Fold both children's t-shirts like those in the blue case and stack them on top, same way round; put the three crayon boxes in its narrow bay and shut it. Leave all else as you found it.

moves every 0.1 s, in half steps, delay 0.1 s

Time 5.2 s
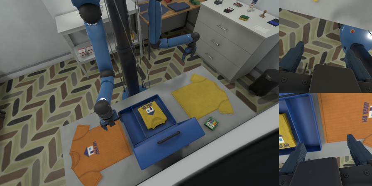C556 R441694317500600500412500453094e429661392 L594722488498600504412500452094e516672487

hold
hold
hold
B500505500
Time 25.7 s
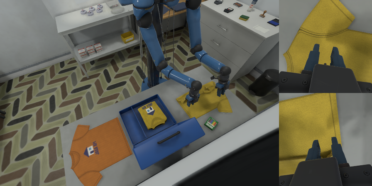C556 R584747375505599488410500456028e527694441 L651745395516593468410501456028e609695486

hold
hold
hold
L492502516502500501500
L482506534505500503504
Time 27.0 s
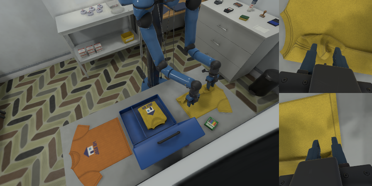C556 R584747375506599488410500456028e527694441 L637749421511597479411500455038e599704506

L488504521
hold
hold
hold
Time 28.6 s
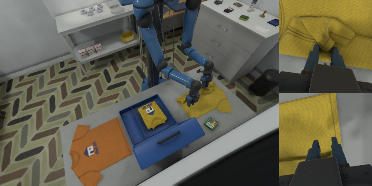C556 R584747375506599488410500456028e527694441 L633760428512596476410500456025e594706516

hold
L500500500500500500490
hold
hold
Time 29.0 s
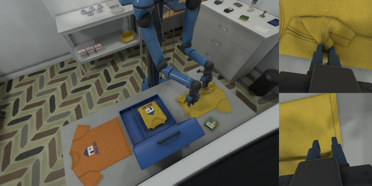C556 R584747375506599488410500456028e527694441 L633760428512596476410500456015e594706516

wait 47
L500498500500500500492
L500498500500500500492
L500500500500500500492
hold
L500500500500500500495
hold
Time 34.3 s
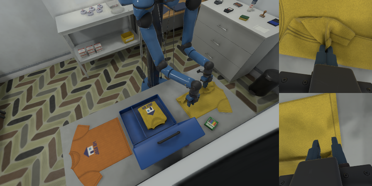C556 R584747375506599488410500456028e527694441 L633760428512596476410500456003e594706516

hold
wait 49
L503494495502500501500
L508488488504500501500
L512482482508500503500
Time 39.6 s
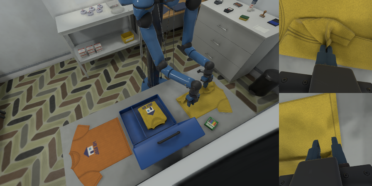C556 R584747375506599487410500456028e527694441 L633759428511597477410500456003e595706515

L516478477509500504500
L518478476511500505500
L518478476511500505500
L518476476511500505500
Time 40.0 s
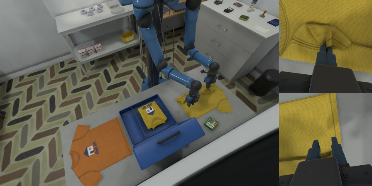C556 R584747375506599488410500456028e527694441 L637755423508598484410500456003e599704506

L517476475511500505500
L517480475511500505500
L518484476509500504500
L518498476509500504500
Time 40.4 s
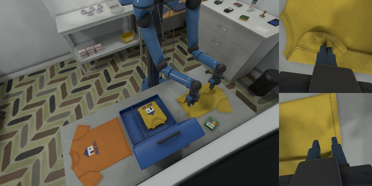C556 R584747375506599487410500456028e527694441 L641750417504600492410500456003e604700495

L517512475511500505500
L517518475511500505500
L518520476508500506500
L518522476508500506500
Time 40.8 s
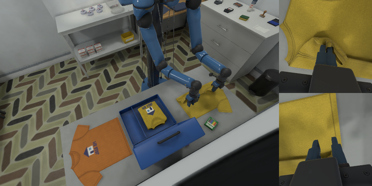C556 R584747375506599487410500456028e527694441 L645753412500600500410500456003e610694485

L517522475509500504500
L513516480508500503500
L509510487506500502500
L504504493
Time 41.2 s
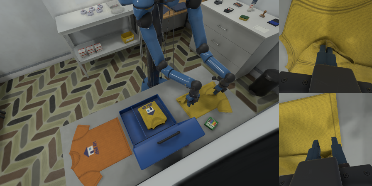C556 R584747375506599488410500456028e527694441 L648757407497600507410500456003e615686475

hold
L499500502500500500500
hold
hold
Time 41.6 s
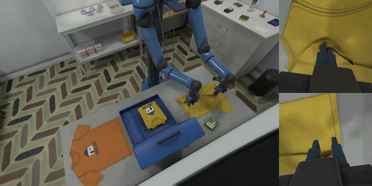C556 R584747375506599487410500456028e527694441 L649758407497600508410500456003e616684473

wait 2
R492504512500500500505
R485510526502500501514
R476518542505498503500
R474522550506498502513
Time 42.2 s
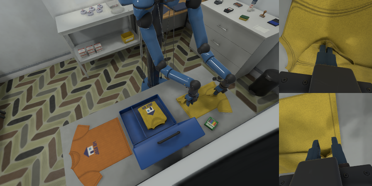C556 R583748378505599488410500456033e525696443 L649758407497600508410500456003e616684473

R477520545504500501500
R483514532503500502500
R492506516
R497502505
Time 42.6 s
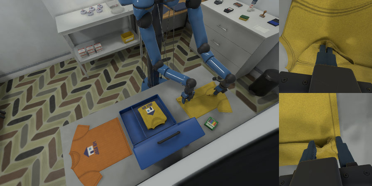C556 R578752387504600491411500455046e520700449 L649758407497600508410500456003e616684473

hold
hold
hold
hold
R497508501503500499500
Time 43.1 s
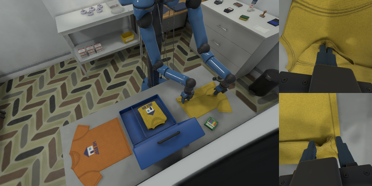C556 R577752387503600492411499455046e520700450 L649758407497600508410500456003e616684473

R496518502506500502500
R493530503508502503500
R491536503509502504500
R491532503508500503500
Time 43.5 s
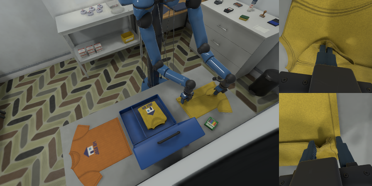C556 R576756388502600496410500456046e520700449 L649758407497600508410500456003e616684473

R493522503506500502500
R496512502
hold
R500500500500500500497
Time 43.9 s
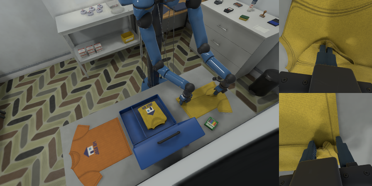C556 R575762388501600500410501456046e521699447 L649758407497600508410500456003e616684473

R500498500500500500490
hold
R500500500500500500490
R500500500500500500490
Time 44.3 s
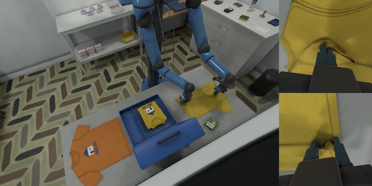C556 R575761388501600501410501456030e521699447 L649758407497600508410500456003e616684473

R500500500499500502490
R499500502499500502490
R499500502500500500490
R500500500500500500492
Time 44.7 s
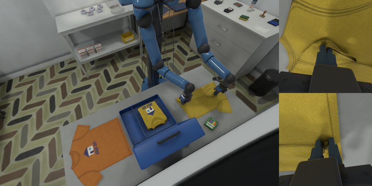C556 R575762388500600500410500456011e521699447 L649758407497600508410500456003e616684473

R500500500500500500495
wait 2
R500500500
hold
R500500500500500500490
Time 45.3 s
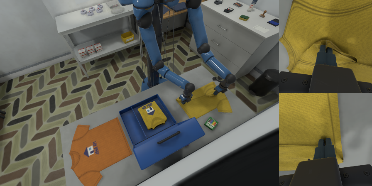C556 R575761388500600500410500456004e521699447 L649758407497600508410500456003e616684473

hold
hold
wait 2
R498498503498500499500 L497494505498500499500
R496494507 L494486513494500498500
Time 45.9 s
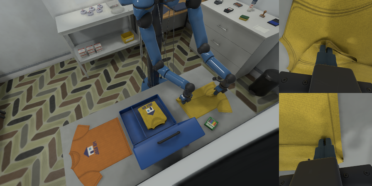C556 R575761388500600500410500456004e521699447 L649758407497600508410500456003e616684473

R494488513497500498500 L490478522491500496500
R490486518495500497500 L487472530487500494500
R490484518494500498500 L484468530487500494500
R492484519496500499500 L484468530487500494500
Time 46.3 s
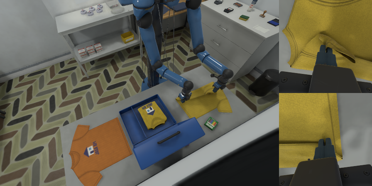C556 R573759391502600497410501456004e518701451 L646753412500600500410500456003e612692482

R493486517497500498500 L485470529487500494500
R492488516495500497500 L487472530487500494500
R492486516494500498500 L487472530487500494500
R492484516496500499500 L485470529487500494500
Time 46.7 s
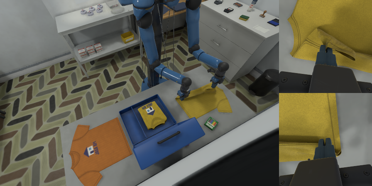C556 R572756395504600493410500456004e514703455 L643746418505599490410500456003e606699494

R493484517497500498500 L485470529487500494500
R493486517495498497500 L487470530487500494500
R492488516495498497500 L487470530487500494500
R492488516494500498500 L485472529487500494500
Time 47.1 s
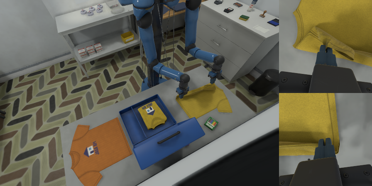C556 R570752399506599489410501456004e510705461 L639738426511597478410500456003e600704507

R490490518 L485472529489500495500
R489492519497500498500 L487472530488500497500
R488496521495500497500 L487474530486500495500
R488498521494500498500 L483478532487500494500
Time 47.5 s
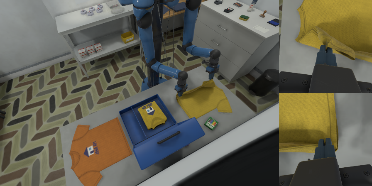C556 R568751402507599486410500456004e507706464 L637733431514594470410499456003e596706514

R488498521494500498500 L483484536487500494500
R489498519495500497500 L483490536487500494500
R492500516 L486496532489500495500
R495500511498500499500 L490498522492500497500
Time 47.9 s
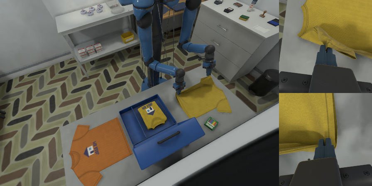C556 R565750407509598482410500456004e502707469 L633730439519590461410500456003e590707526

R497500505 L495498511
hold
hold
hold
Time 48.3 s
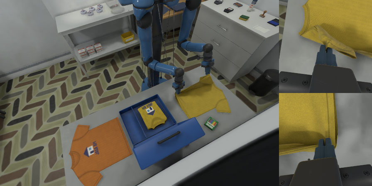C556 R565751408509598482410500456004e500707471 L632729441519589459410499456003e588707532

hold
hold
hold
hold
hold
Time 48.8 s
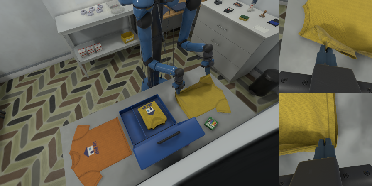C556 R565751408509598482410500456004e500707471 L632729441519589459410499456003e588707531

hold
R501502498 L501506496503500499500
R499504497502500501500 L504514491506500502500
R501508496503500502500 L506522485511500505500
R500510493505500503500 L506528480513500506500
